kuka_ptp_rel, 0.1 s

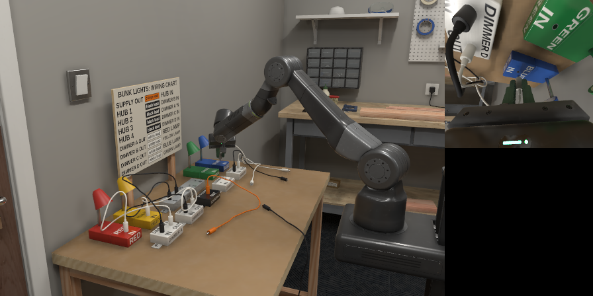R joints 17 60 65 -44 35 75, 727 -348 74, 29 -51 -81, 87 50 0, 12. Torso joints 425. Base. Camera 81 1183 567, 37 -89 -27, -92 -38 -1

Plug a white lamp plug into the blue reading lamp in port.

PTP_REL {A1 0.03, A2 0.26, A3 0.03, A4 -0.29, A5 -0.21, A6 0.33}
GRIP(0.4)
